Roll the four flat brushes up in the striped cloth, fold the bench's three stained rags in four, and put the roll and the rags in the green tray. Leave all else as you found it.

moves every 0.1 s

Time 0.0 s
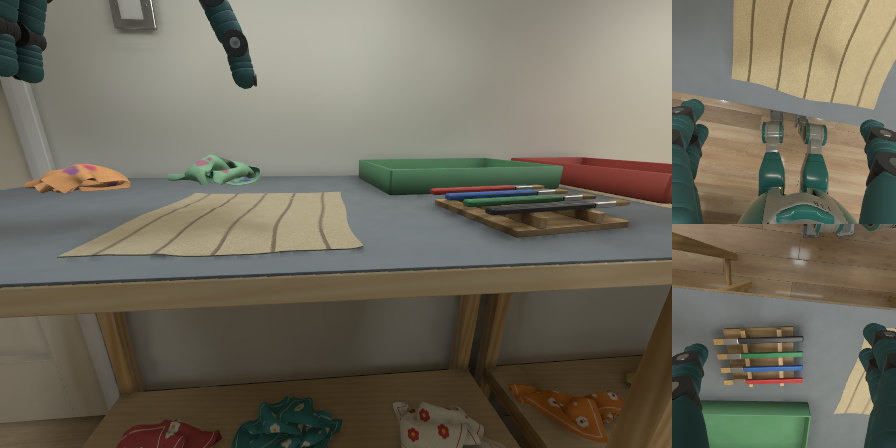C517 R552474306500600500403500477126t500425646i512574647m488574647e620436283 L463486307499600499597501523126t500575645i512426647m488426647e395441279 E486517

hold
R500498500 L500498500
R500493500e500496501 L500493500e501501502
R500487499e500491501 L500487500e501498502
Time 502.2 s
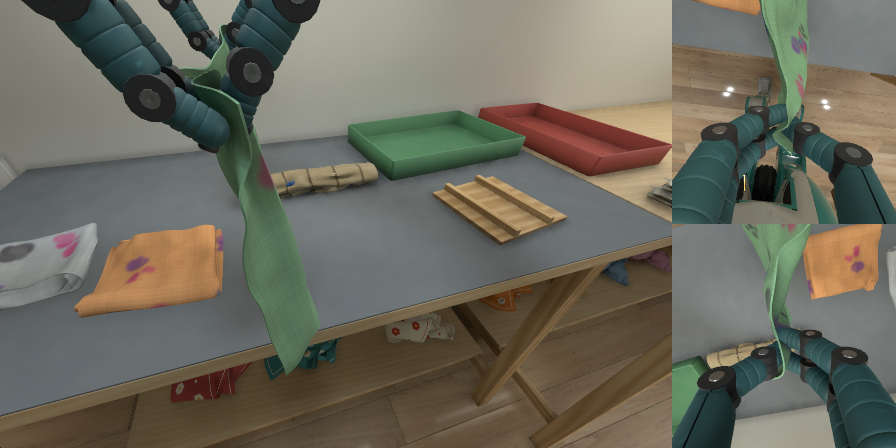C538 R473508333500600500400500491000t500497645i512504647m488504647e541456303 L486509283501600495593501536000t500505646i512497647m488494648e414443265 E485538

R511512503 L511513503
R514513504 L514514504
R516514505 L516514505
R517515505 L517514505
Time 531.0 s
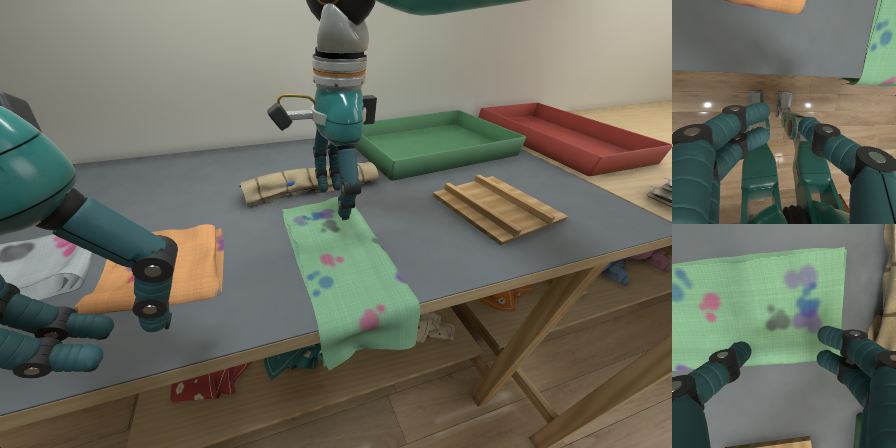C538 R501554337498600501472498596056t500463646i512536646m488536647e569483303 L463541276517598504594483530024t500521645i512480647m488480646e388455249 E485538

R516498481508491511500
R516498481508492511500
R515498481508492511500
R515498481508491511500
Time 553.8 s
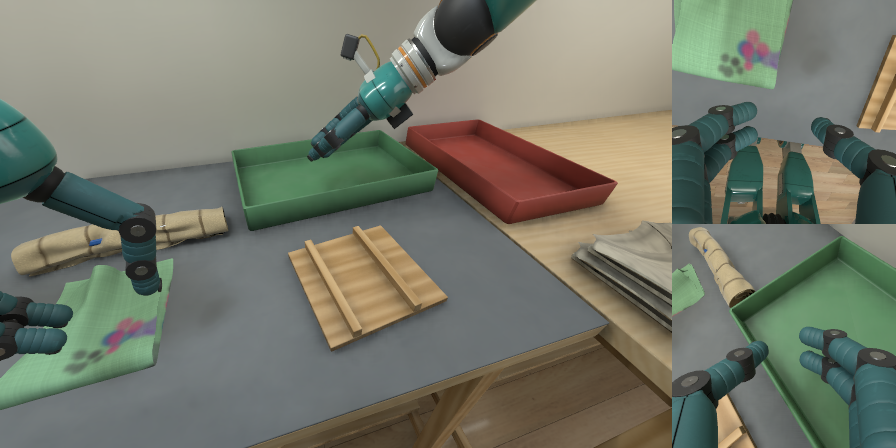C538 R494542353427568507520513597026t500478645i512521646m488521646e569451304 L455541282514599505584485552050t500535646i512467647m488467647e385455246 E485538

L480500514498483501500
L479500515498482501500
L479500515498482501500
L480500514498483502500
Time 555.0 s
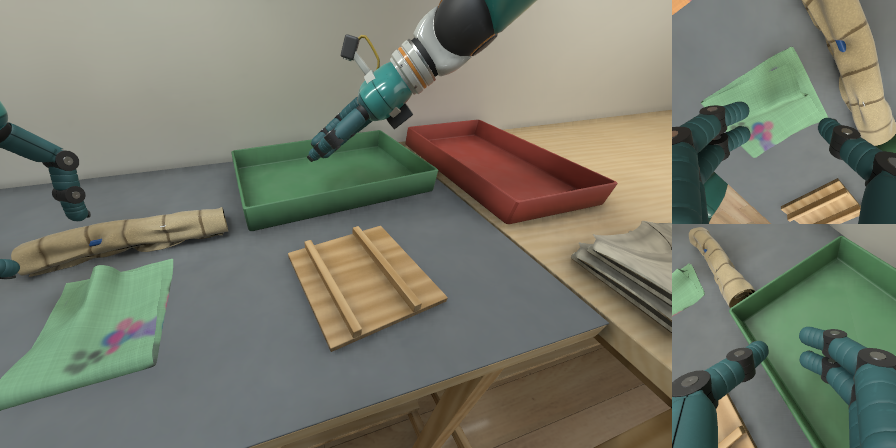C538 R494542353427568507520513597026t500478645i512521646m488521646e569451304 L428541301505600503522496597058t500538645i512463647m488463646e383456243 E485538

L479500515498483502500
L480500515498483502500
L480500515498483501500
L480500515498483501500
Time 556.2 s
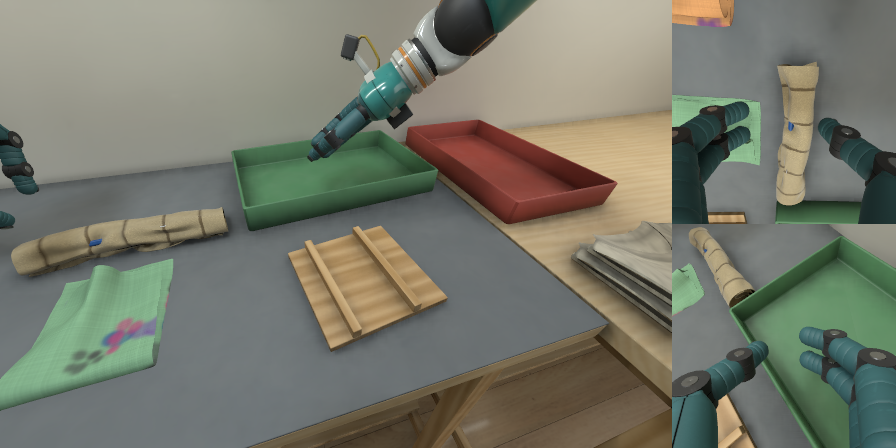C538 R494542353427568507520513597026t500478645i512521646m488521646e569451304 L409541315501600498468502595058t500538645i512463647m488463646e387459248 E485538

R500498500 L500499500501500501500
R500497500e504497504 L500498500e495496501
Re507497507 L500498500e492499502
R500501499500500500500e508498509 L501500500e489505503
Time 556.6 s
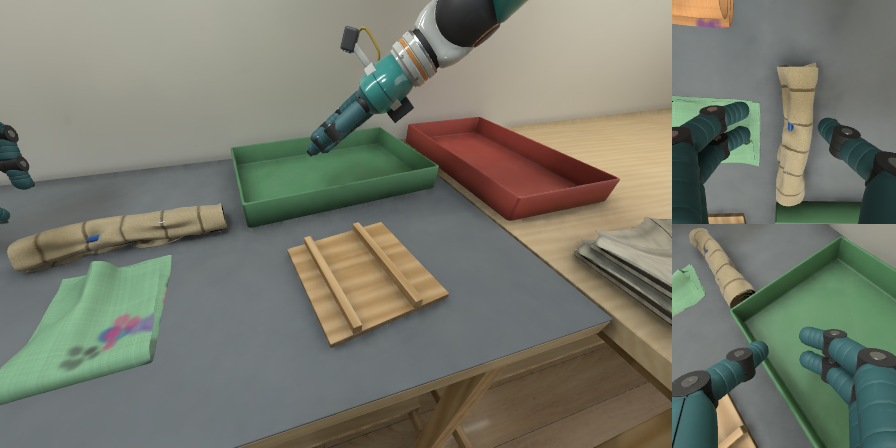C538 R494540352427568506521513597026t500478645i512521646m488521646e570448306 L409539315500600498468502595058t500538645i512463647m488463646e386456249 E485538

R499494502e509495507 Le488505501
Re508498507 Le488508501
Re508499505 Le488511500
R500498500e507500504 Le489513500
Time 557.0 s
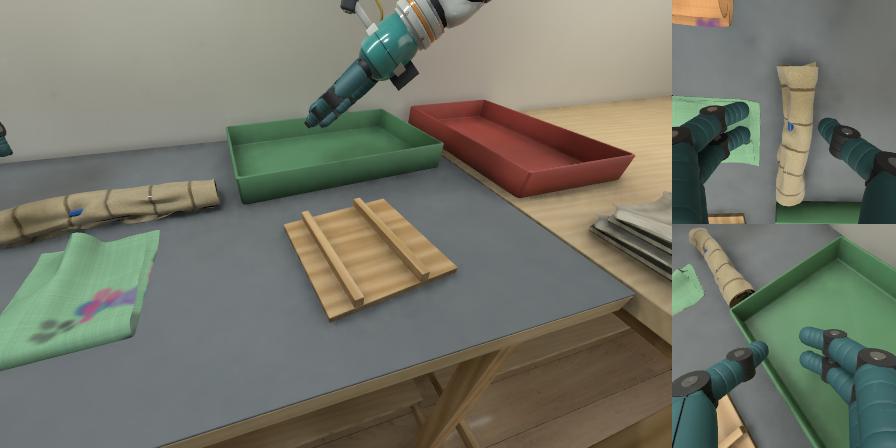C538 R494528353427568507521512597026t500478645i512521646m488521646e573436309 L409528316500600499468501595058t500538645i512463647m488463646e380449250 E485538

Re506501502 Le491513500
R500500500e505503501 L500499500e493515500
R500499500e504503499 L500499500e495514499
Re502503499 Le496512500
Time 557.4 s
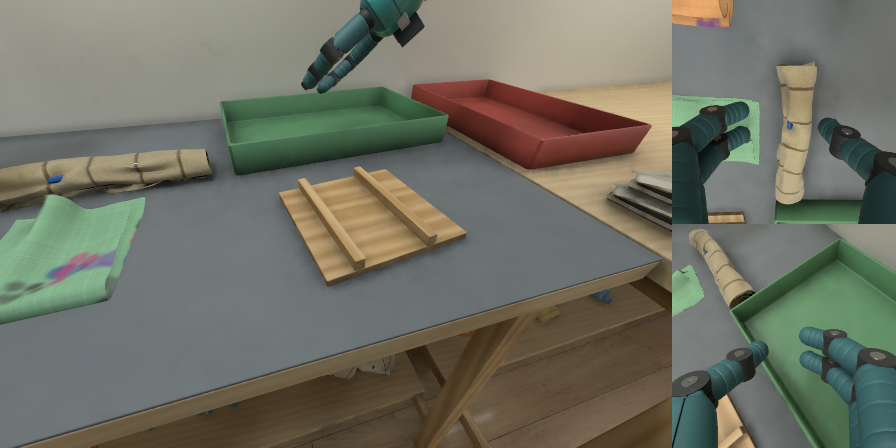C538 R493517355426567507521512597026t500478645i512521646m488521646e576427311 L408516317500600499468501595058t500538645i512463647m488463646e377444251 E485538

R500503499e501505499 L500503499e497513501
R500501500e501503498 L500501500e497510500
R500500500e500502499 Le499507501
Re499502500 L500501500499500499500
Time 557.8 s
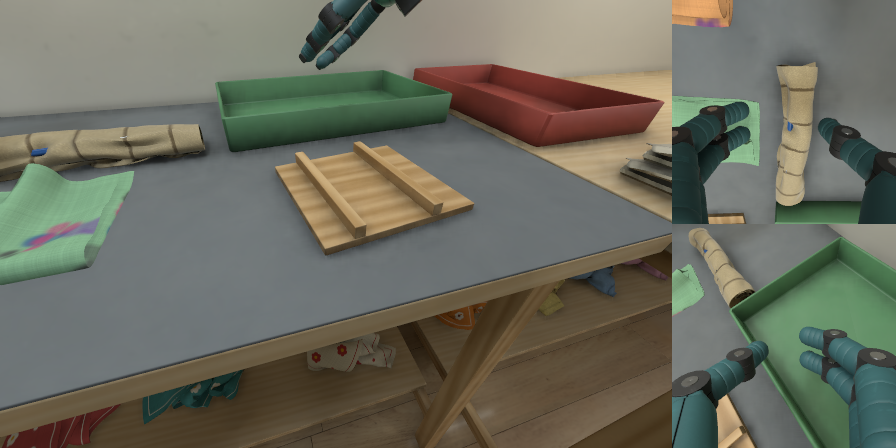C538 R493510355426567507521512597026t500478645i512521646m488521646e576421311 L408510318500600499468501595058t500538645i512463647m488463646e375441252 E485538

hold
hold
hold
hold
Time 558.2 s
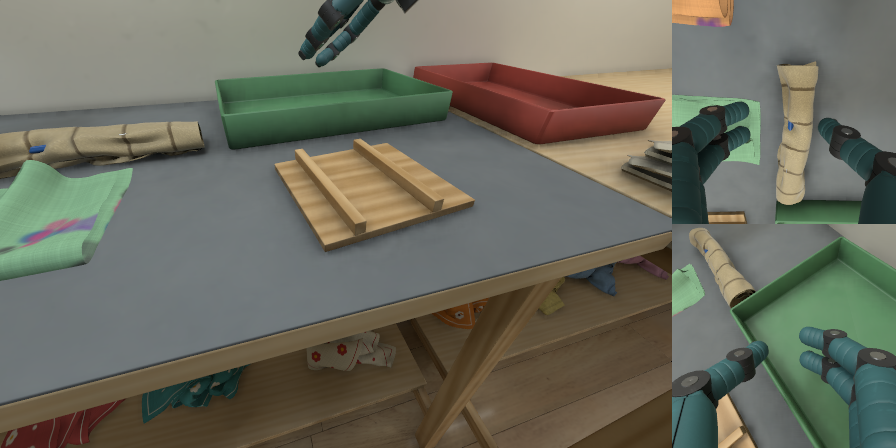C538 R493510355426567507521512597026t500478645i512521646m488521646e576420311 L408509318501600498468502595058t500538645i512463647m488463646e375442252 E485538

hold
hold
R499500501
R498500501502499500500
R496500501504497500500
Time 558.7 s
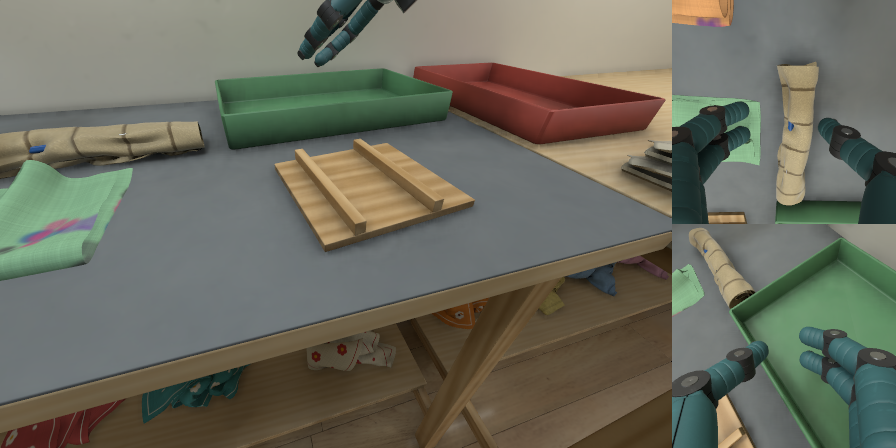C538 R493509356426567507520511597026t500478645i512521646m488521646e576420311 L408509318501600498468502595058t500538645i512463647m488463646e375442252 E485538

R494500502505496500500
R491499503507496500500
R489499503509496500500e495501502
R488498502510494500500e493500502
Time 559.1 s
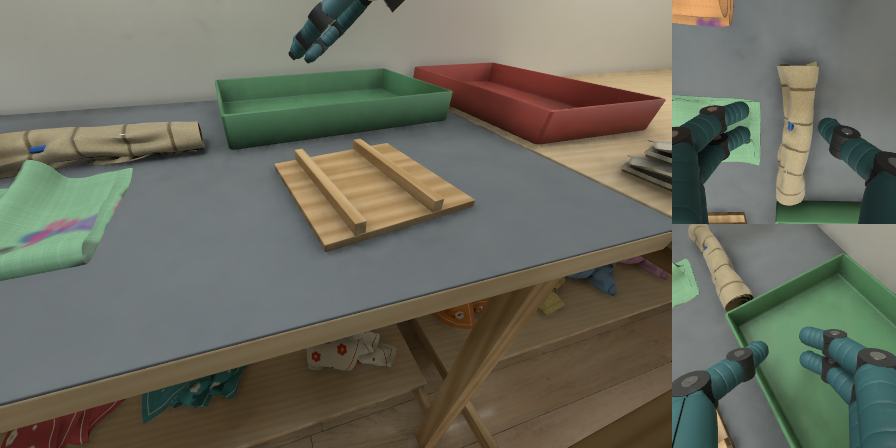C538 R489509357426567510514501599026t500478645i512521646m488521646e574421312 L408509318501600498468502595058t500538645i512463647m488463646e375442252 E485538

R485497503512493500500e493501502
R484498503513493499500
R483497503514492499500
R480496504516491499500
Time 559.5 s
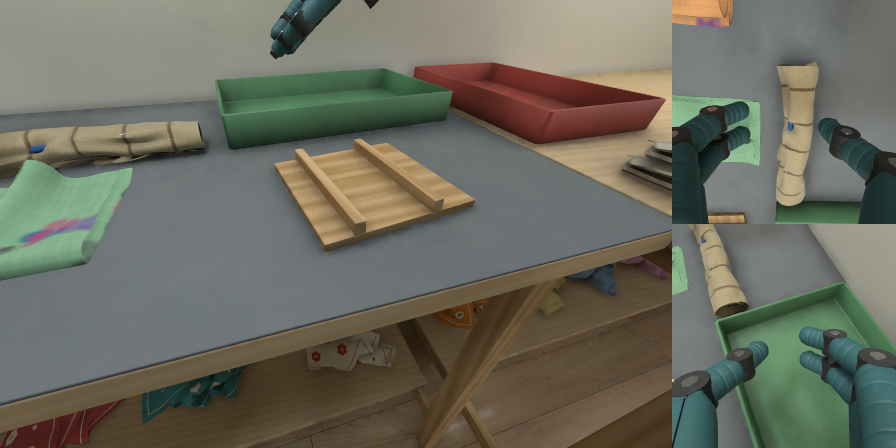C538 R482507358425565514502481598026t500478645i512521646m488521646e571422313 L408509318501600498468502595058t500538645i512463647m488463646e375442252 E485538

R479497503517491499500e490504504
R478496502518490499500e489502503
R477494502520490498500
R476495502520489497500
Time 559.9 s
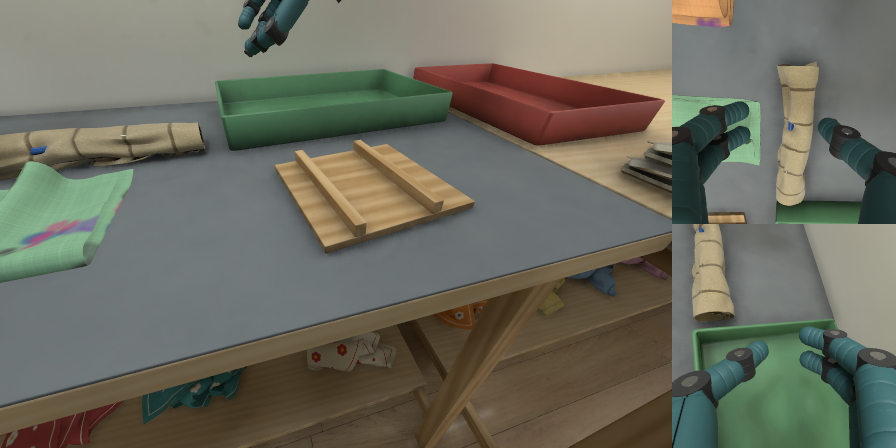C538 R472506360425562521487455589026t500478645i512521646m488521646e567424315 L408510318501600498468502595058t500538645i512463647m488463646e375442252 E485538

R475495501521489497500
R474494500522489496500
R475494499522489495500
R474493498523488495500e488506503
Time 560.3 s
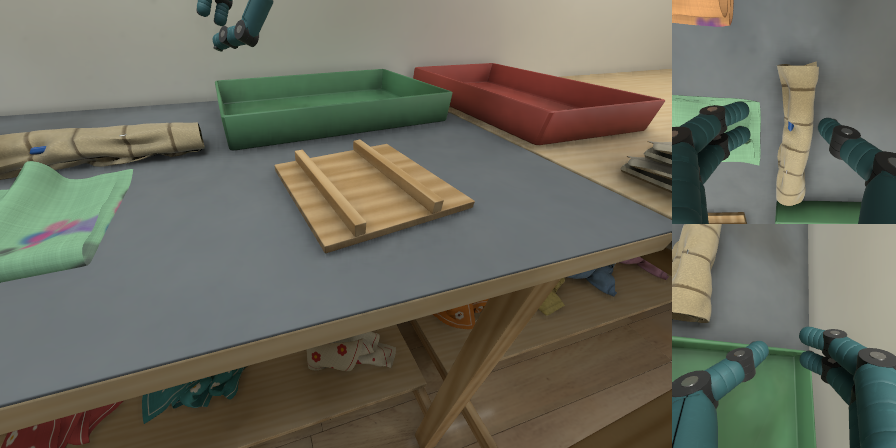C538 R461503360425560527470431566026t500478645i512521646m488521646e561426316 L408510318501600498468502595058t500538645i512463647m488463646e375442252 E485538

R474494496523488494500e488509504
R474495495523488493500e488510504
R475494495523488492500e486508503
R476494494523488491500e487509503
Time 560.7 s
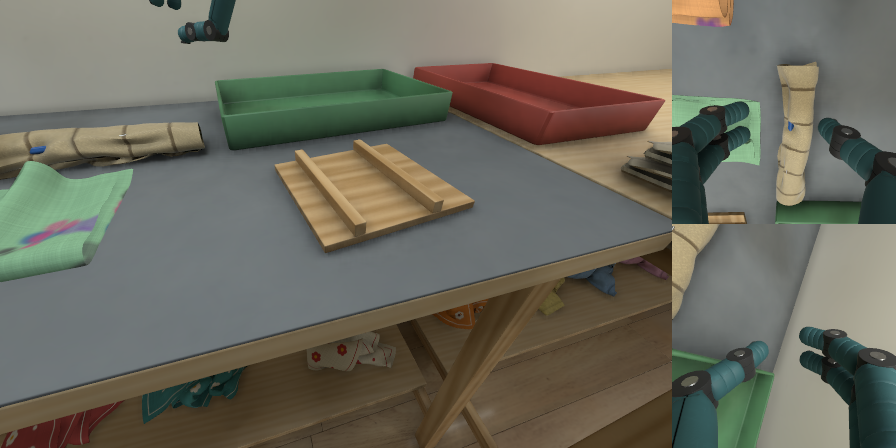C538 R450501358425557534452418533026t500478645i512521646m488521646e555429318 L408510318501600498468502595058t500538645i512463647m488463646e375442252 E485538

R477494494523488491500e487510503
R480496494523489490500e487511503
R483496495522489488500e488509502
R488499497520490486500e489509502
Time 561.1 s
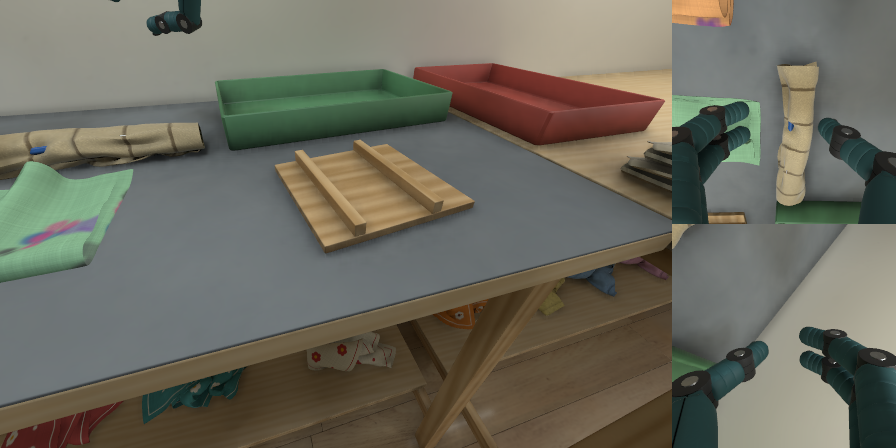C538 R441499356428557540436423496026t500478645i512521646m488521646e550433319 L408510318501600498468502595058t500538645i512463647m488463646e375442252 E485538

R492499499518491485500e490507501
R496502499517491484500e491506501
R499504499515491482500e492508501
R501504499514491481500e492508501
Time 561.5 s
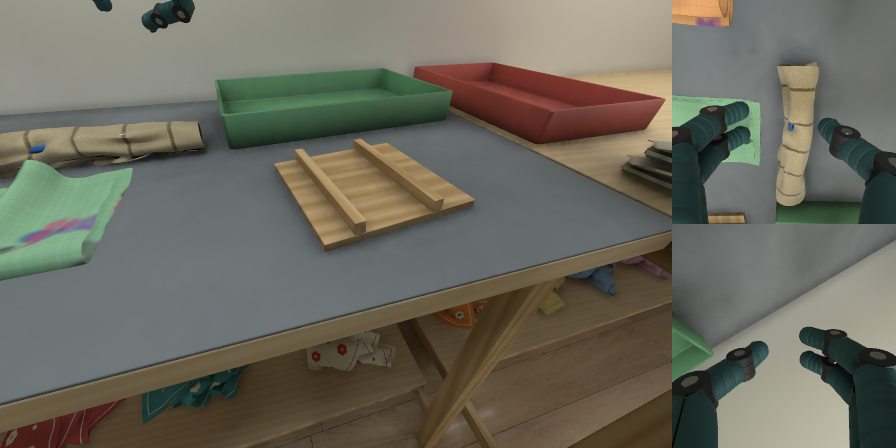C538 R439499356437563546422445469026t500478645i512521646m488521646e546436319 L408509318501600498468502595058t500538645i512463647m488463646e375442252 E485538

R504506497512490480500e491505500
R505508495510489479500e492506500
R505507493508487479500e492506500
R506509490506486479500e492506500
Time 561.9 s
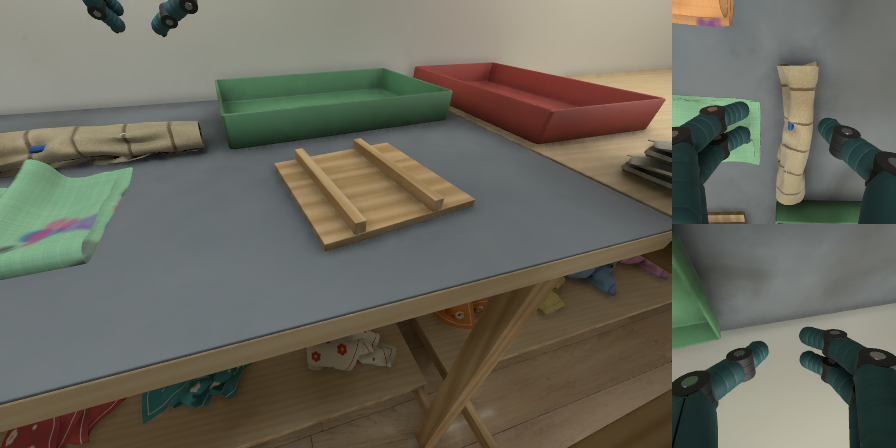C538 R442502354451573547417477449026t500478645i512521646m488521646e542439319 L408509318501600498468502595058t500538645i512463647m488463646e375442252 E485538

R506508488505484479500e493503499
R507508487504483479500e492504499
R507506485502483480500e492505499
R508508483500482481500e493508500
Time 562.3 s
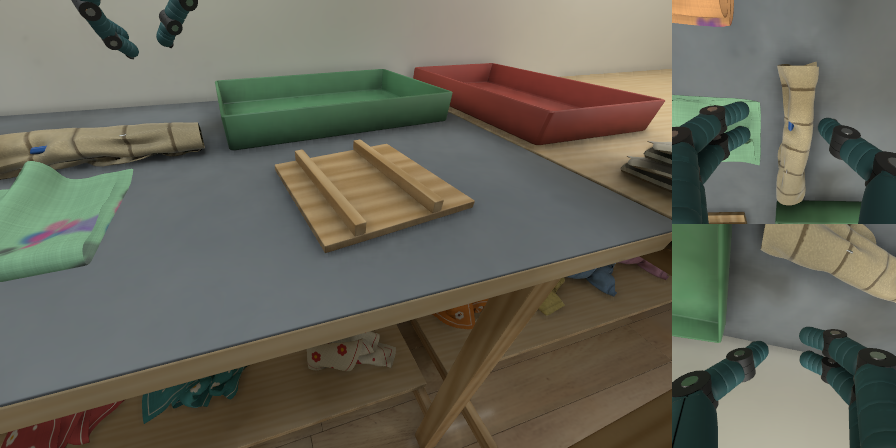C538 R445506347465585540430504429026t500478645i512521646m488521646e539441319 L408510318501600498468502595058t500538645i512463647m488463646e375442252 E485538

R508506483499481482500e494504499
R508506482498480483500e492504499
R507503481498480485500e493504499
R507504481497480486500e496507500
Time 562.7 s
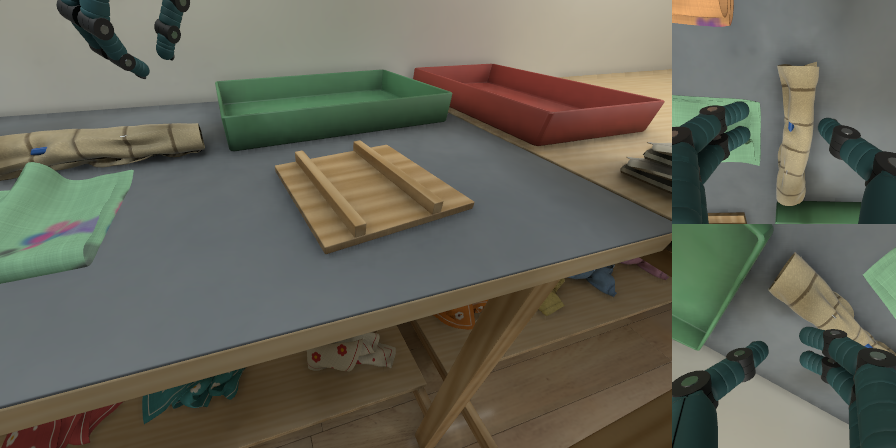C538 R449509339477593529456517412026t500478645i512521646m488521646e536444319 L408510318501600498468502595058t500538645i512463647m488463646e375442252 E485538

R507501482496480487500e493504499
R507502482495481488500e493504499
R506499483495482490500e495503499
R507501483494482491500e497506500
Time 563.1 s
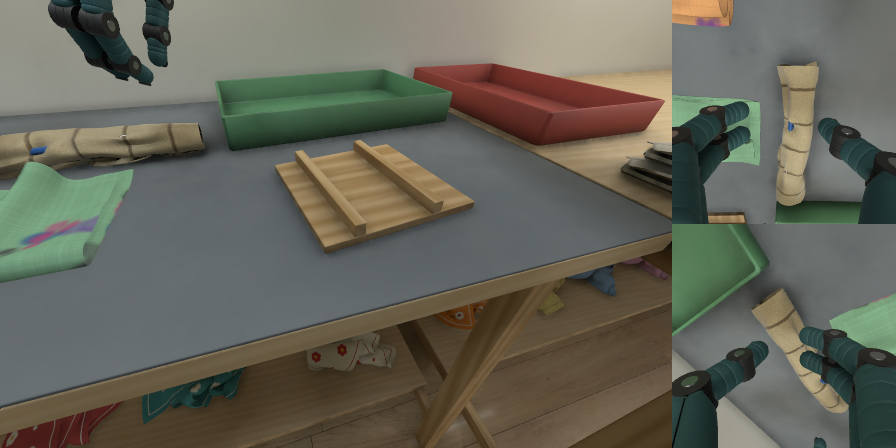C538 R452510331487598517487515402026t500478645i512521646m488521646e534445318 L408510318501600498468502595058t500538645i512463647m488463646e375442252 E485538

R506499484494483492500
R506499486495485493500
R505498487495486494500
R505498488495487495500
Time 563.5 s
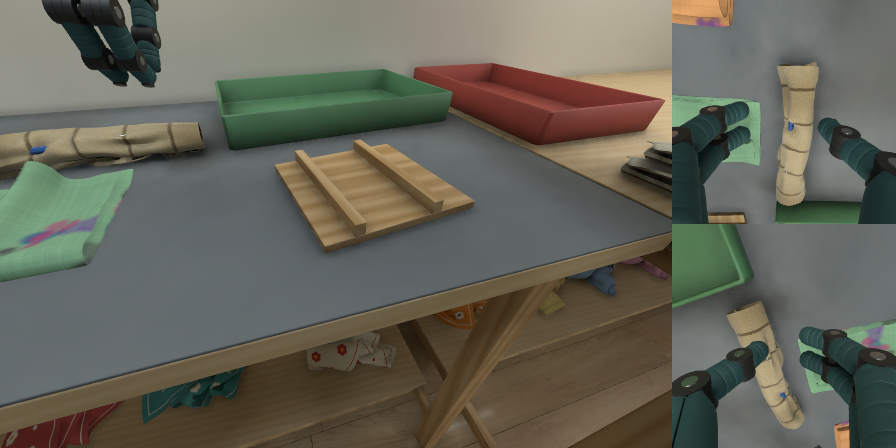C538 R455509324495600506512507401026t500478645i512521646m488521646e533446318 L408510318501600498468502595058t500538645i512463647m488463646e375442252 E485538

R504499490496489496500
R503499492497490497500
R503499493497492497500
R503499494497494498500
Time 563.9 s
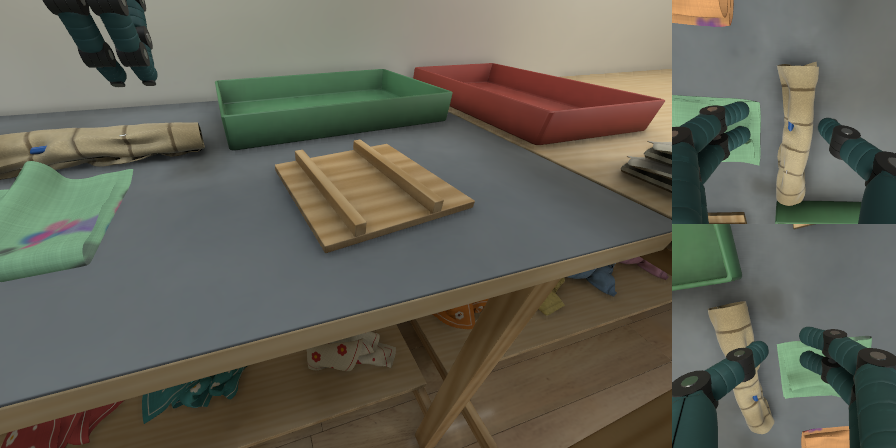C538 R456508320499600500527501404026t500478645i512521646m488521646e532447318 L408510318501600498468502595058t500538645i512463647m488463646e375442252 E485538

R501499496498496499500
R501499498499498499500
hold
R500500500
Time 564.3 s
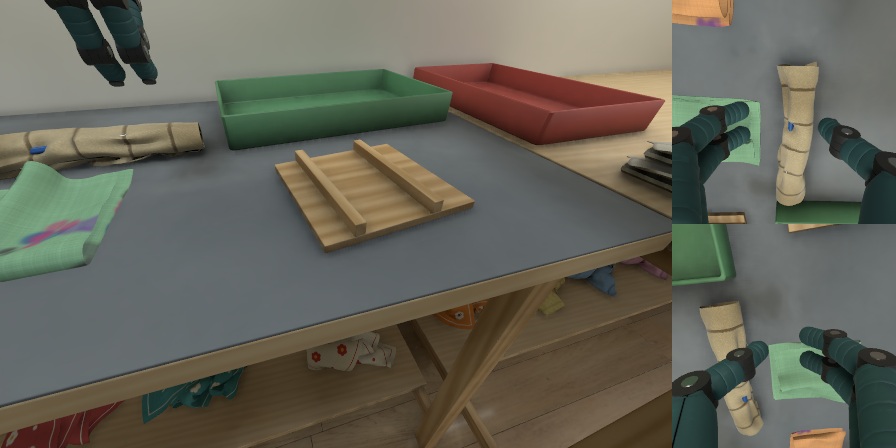C538 R457508318501600498531498405026t500478645i512521646m488521646e531447318 L408510318501600498468502595058t500538645i512463647m488463646e375442252 E485538

hold
hold
R500499500e501505501 L500499500
L500498500
R500499500e500504502 Le499504499
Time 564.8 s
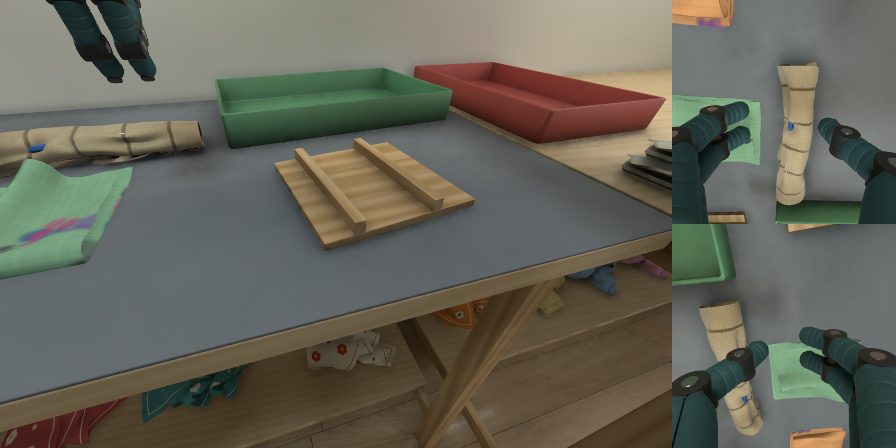C538 R457507318501600498531498405026t500478645i512521646m488521646e531448318 L408508318501600498468502595058t500538645i512463647m488463646e375441252 E485538

Re500505503 Le498508499
Re500510503 L500500499e498512499
Re500509502 Le498512499
Re500510502 Le498514500
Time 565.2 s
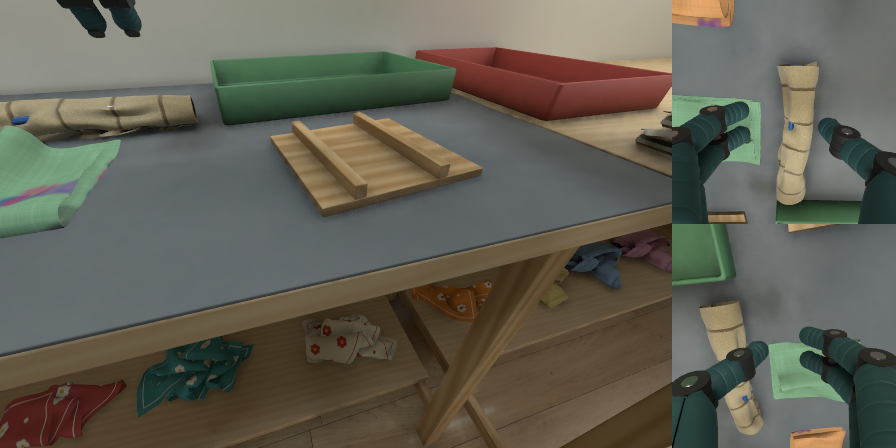C538 R457499319501600498531498405026t500478645i512521646m488521646e531443320 L408501319501600498468502595058t500538645i512463647m488463646e374438253 E485538

Re499510502 Le499513500
R500500500e499511502 L500500500e499514500
R500500500e499510502 L500500499e499514500
R500500500e499508501 L500500500e499511500
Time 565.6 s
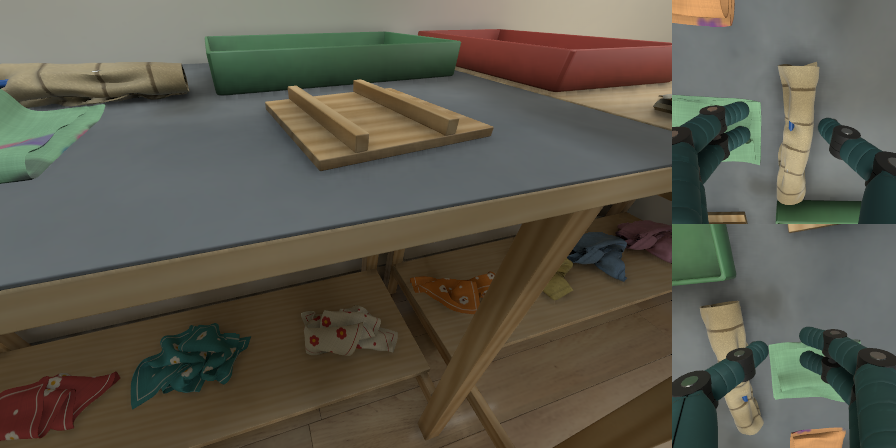C538 R456491320500600498531498405026t500478645i512521646m488521646e531440322 L407492320501600498468502595058t500538645i512463647m488463646e373436254 E485538

R500501500e499506501 Le500509501
Re498503500
L500501500
hold
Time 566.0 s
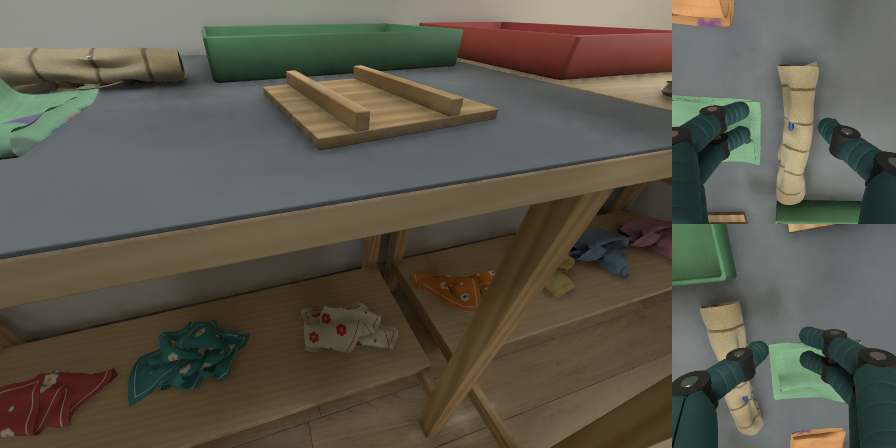C538 R456488321501600498531498405026t500478645i512521646m488521646e530438323 L407490320501600498468502595058t500538645i512463647m488463646e373436254 E485538

hold
hold
hold
R494504505t500498500i500502500m500502500 L500504502
R487508509t500490500i500510500m500510500 L500507503
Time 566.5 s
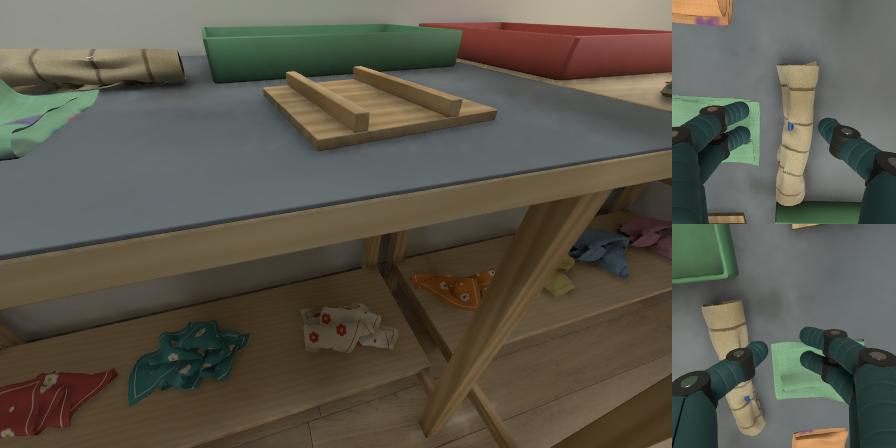C538 R454489322501600498531498405027t500477645i512522646m488522646e529439322 L407491321501600498468502595058t500538645i512463647m488463646e373436255 E485538

R485510511t500484500i500516500m500516500 L500508504
R485509511 L500508504
R485509511 L500508504
R485509511 L500508504
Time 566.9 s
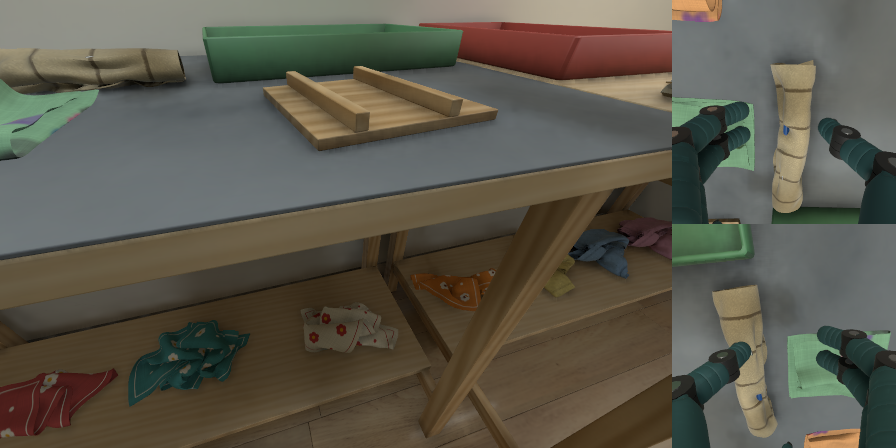C538 R448494327501600498531498405056t500463645i512536646m488536646e522442320 L408494322501600498468502595058t500538645i512463647m488463646e374437256 E485538

R486509511 L500507504
R486508511 L500507504
R485508510 L500508504500500501500
R485508510 L501508504
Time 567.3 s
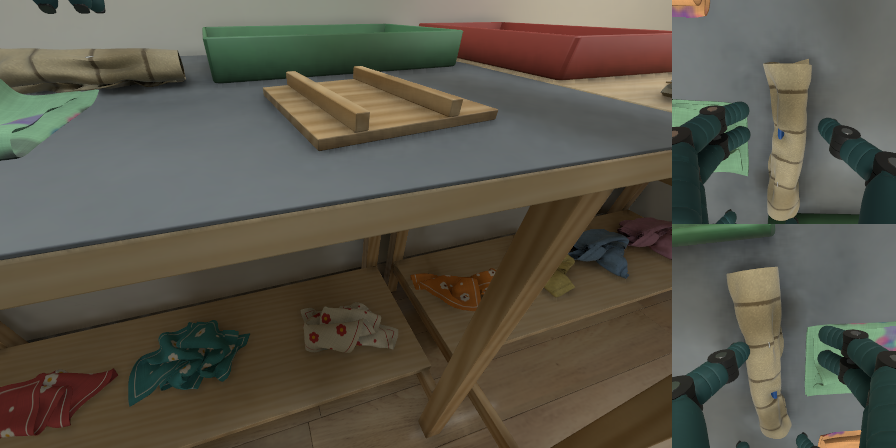C538 R442497331501600498531497405058t500462645i512537646m488537646e515444317 L408498324500600498468502595058t500538645i512463647m488463646e374439258 E485538

R485509511501499501500 L501508504
R486508511 L500507503
R492505506 L500504502
hold
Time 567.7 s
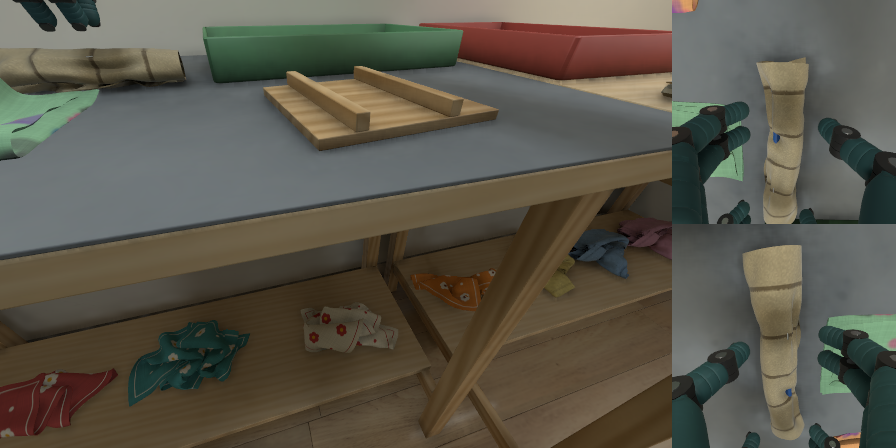C538 R437500335500600498532498405058t500462645i512537646m488537646e508447313 L408500325500600498468502595058t500538645i512463647m488463646e375440259 E485538

R500500501
L500500500
hold
E502498
E510481
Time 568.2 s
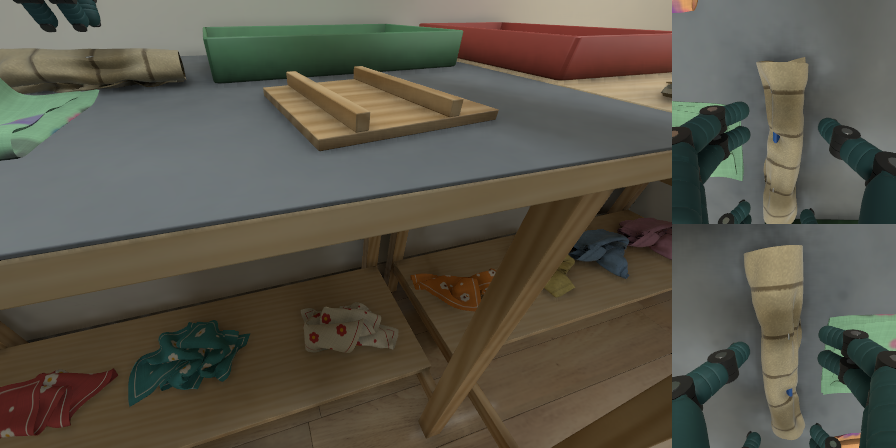C538 R437500335500600498532499405058t500462645i512537646m488537646e508447313 L408500326500600498469502595058t500538645i512463647m488463646e375440259 E485538

E525453
E541423
E550407
E548412
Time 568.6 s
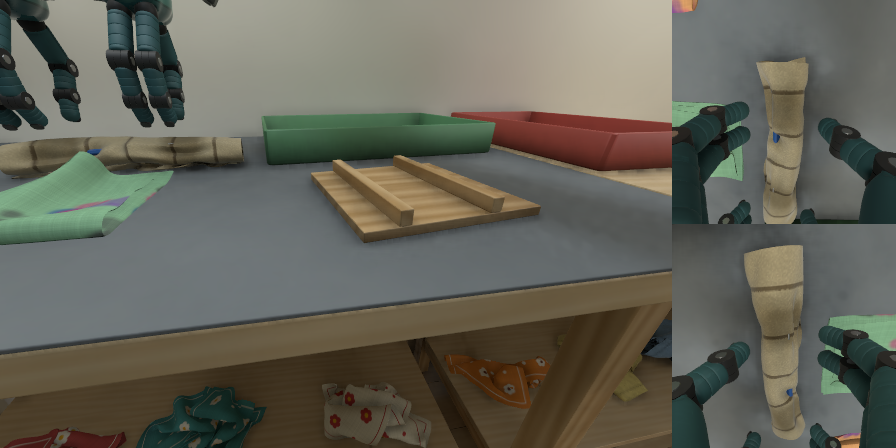C523 R453506341500600499518499402058t500462645i512537646m488537646e520452309 L422506336500600498482502598058t500538645i512463647m488463646e380446275 E493523

E534437
hold
hold
hold
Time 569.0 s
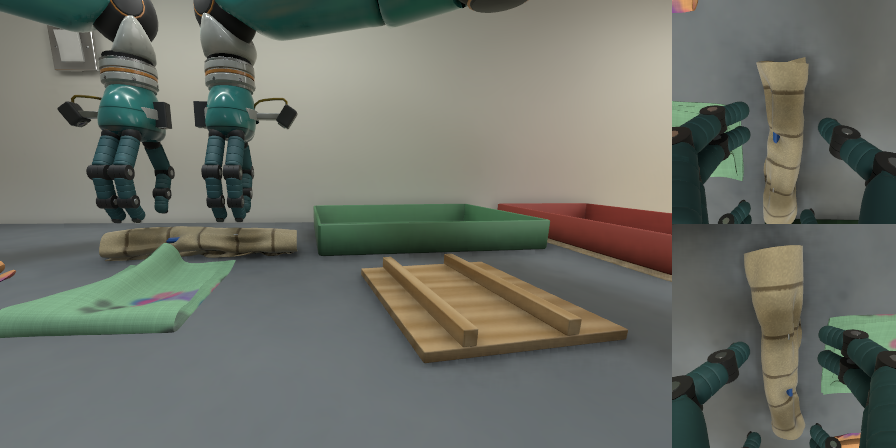C510 R466511345500600499506499400058t500462645i512537646m488537646e529457306 L436511344500600498494502600058t500538645i512463647m488463646e386450288 E500510

hold
hold
hold
R500508500 L500508500
R499516500 L500516500
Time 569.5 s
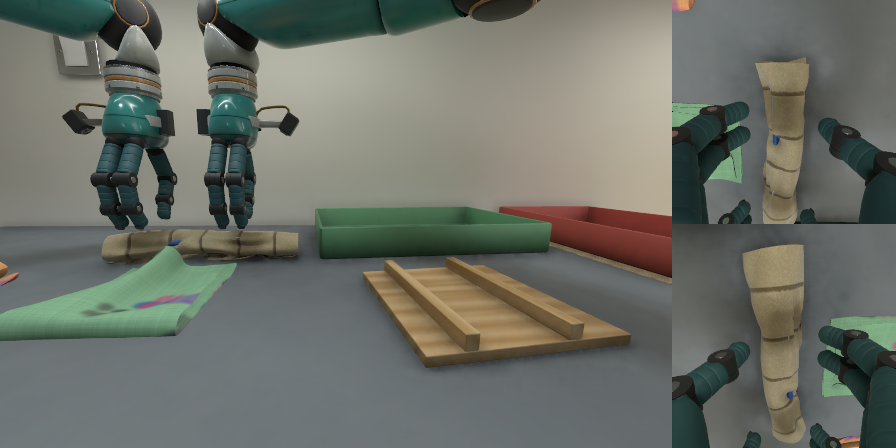C510 R467513346500600499506499400058t500462645i512537646m488537646e530458306 L436513344500600498494502600058t500538645i512463647m488463646e387451289 E500510

R499520500 L500520500
R500519500t500501500i500499500m500499500 L500518500t500499500i500501500m500501500
R500516500 L500515500
R500511500 L500511500
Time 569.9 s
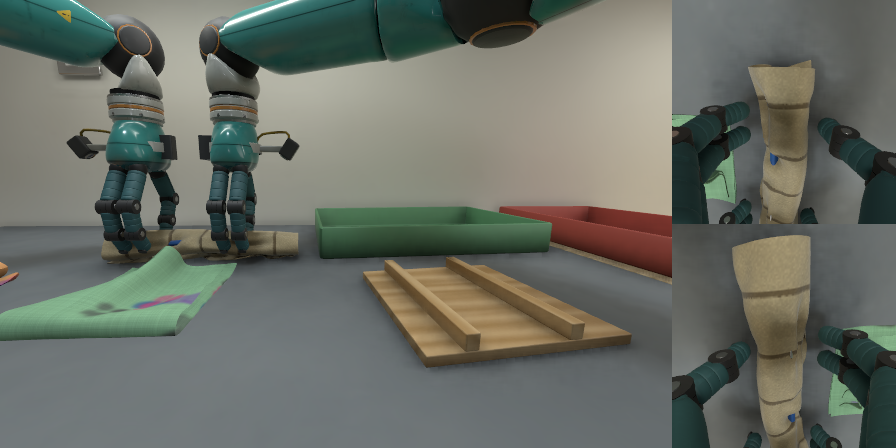C510 R467521346500600499506499400057t500463645i512536646m488536646e530463306 L436520344500600498494502600057t500538645i512464647m488464646e386454289 E500510

R500510499 L500509500
R500509499 L500509500
R500505500
hold
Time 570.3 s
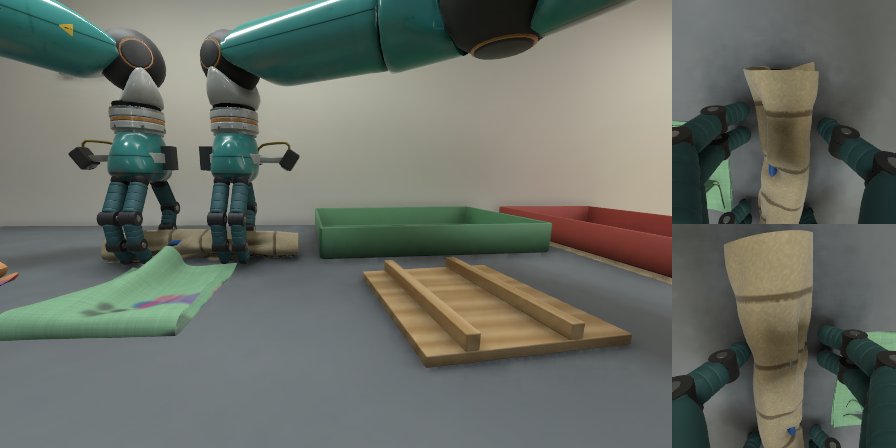C510 R467523345500600499506499400056t500463645i512536646m488536646e530465307 L436523344500600498494502600056t500537645i512464647m488464646e386456289 E500510

L500500500
hold
Rt500504500i500496500m500496500 Lt500496500i500504500m500504500
Rt500505500i500495500m500495500 Lt500495500i500505500m500505500
Rt500505500i500495500 Lt500495500i500505500
Rt500505500i500495500m500495500 Lt500495500i500505500m500505500
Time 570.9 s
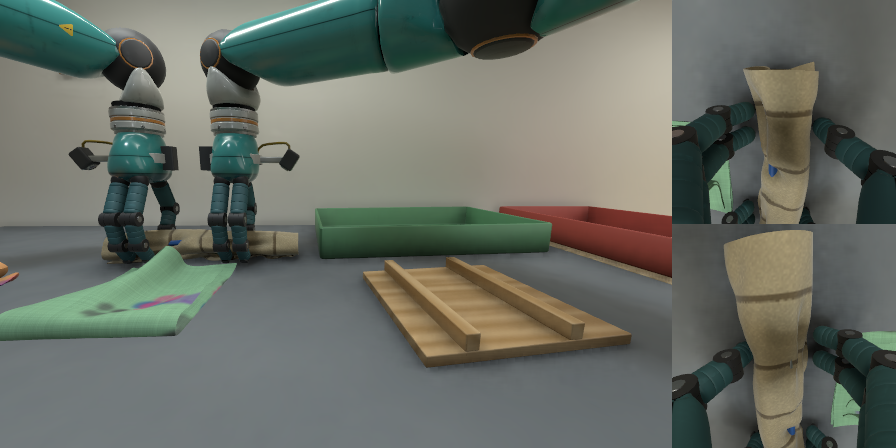C510 R467523345500600499506499400048t500467646i512532647m488532646e530465307 L436523344500600498494502600048t500533646i512468647m488468646e386456289 E500510

Rt500505500i500495500m500495500 Lt500495500i500505500m500505500
Rt500505500i500495500m500495500 Lt500495500i500505500m500505500
Rt500505500i500495500m500495500 Lt500495500i500505500m500505500
Rt500505500i500495500m500495500 Lt500495500i500505500m500505500
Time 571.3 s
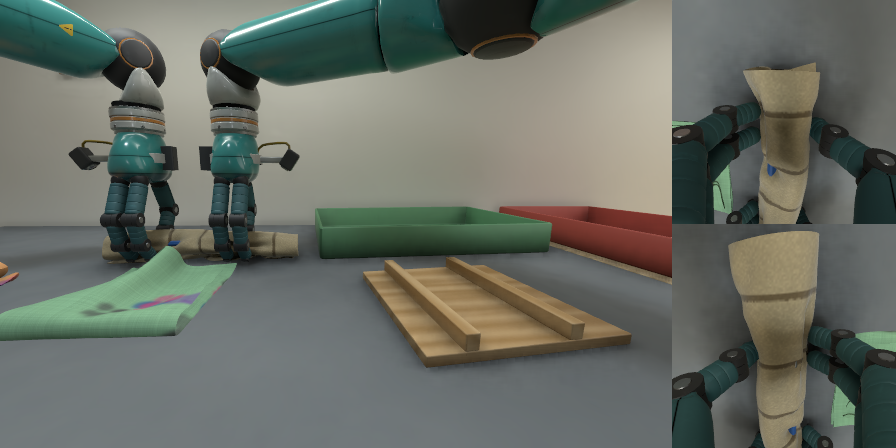C510 R467523345500600499506499400037t500473646i512526647m488527646e530465307 L436523344500600498494502600036t500527646i512474647m488473646e386456289 E500510

Rt500505500i500495500m500495500 Lt500495500i500505500m500505500
Rt500505500i500495500m500495500 Lt500495500i500505500m500505500
Rt500505500i500495500m500495500 Lt500495500i500505500m500505500
Rt500505500i500495500m500495500 Lt500495500i500505500m500505500
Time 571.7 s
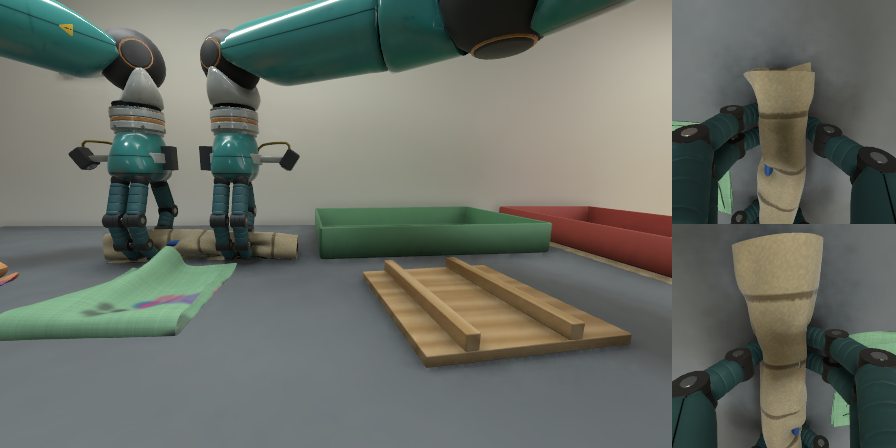C510 R467523345500600499506499400028t500477646i512522647m488521647e530465307 L436523344500600498494502600027t500523646i512478647m488478647e386456289 E500510

Rt500506500i500495500m500495500 Lt500495500i500506500m500505500
R500501500t500506500i500494500m500495500 Lt500494500i500506500m500505500
Rt500502499i500494500m500494500 Lt500498499i500507499m500506499
Ri500493499 Li500508499m500507499
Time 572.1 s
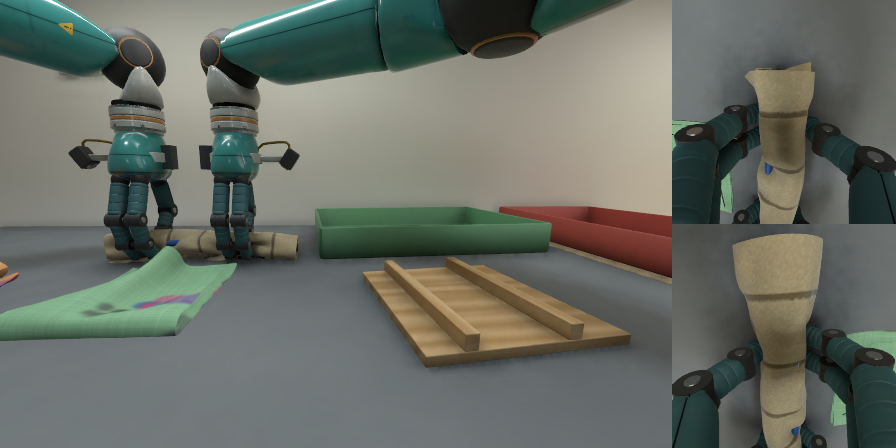C510 R467523345500600499506499400026t500477647i512520648m488519648e530465307 L436523344500600498494502600025t500523647i512481648m488480647e386455290 E500510

Ri500492499m500493499 Li500508499m500507499
Ri500492499m500492499 Li500508499m500507499
Rt500502499i500492499 Lt500497499i500503499m500507499
Ri500496499m500497499 Lt500497499m500507499
